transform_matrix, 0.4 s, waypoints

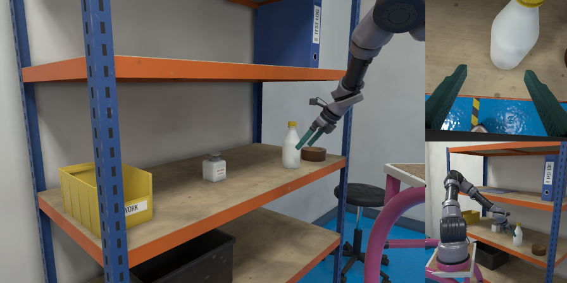R 591 350 110, 44 43 -79, 70 -72 0, 80. Camera -557 696 339, 98 1 -18, 1 -100 -1
matrix: 0.565 0.696 0.443 0.591 0.549 -0.718 0.428 0.350 0.617 0.002 -0.787 0.110; gripper: 0.080

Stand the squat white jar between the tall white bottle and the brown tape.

matrix: 0.584 0.686 0.435 0.515 0.546 -0.728 0.415 0.475 0.601 -0.005 -0.799 0.091
